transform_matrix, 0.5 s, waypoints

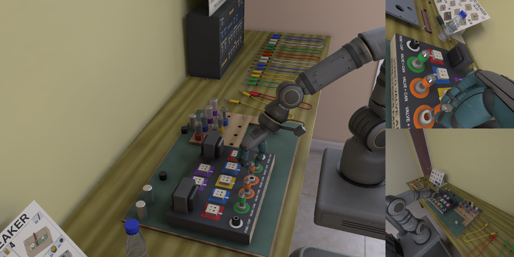R 358 182 112, 0 0 -100, 77 64 0, 13, tips 13 27 104, 18 52 105, 4 53 105. Base. Camera 194 988 781, 32 -77 -55, -94 -35 -5
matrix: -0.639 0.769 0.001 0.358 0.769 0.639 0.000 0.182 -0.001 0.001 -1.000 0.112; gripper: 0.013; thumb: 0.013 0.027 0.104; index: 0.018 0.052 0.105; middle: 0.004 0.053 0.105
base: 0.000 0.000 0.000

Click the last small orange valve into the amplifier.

matrix: -0.640 0.769 0.011 0.357 0.769 0.640 0.002 0.182 -0.005 0.010 -1.000 0.098; gripper: 0.000; thumb: 0.014 0.037 0.102; index: 0.017 0.045 0.103; middle: 0.004 0.049 0.104
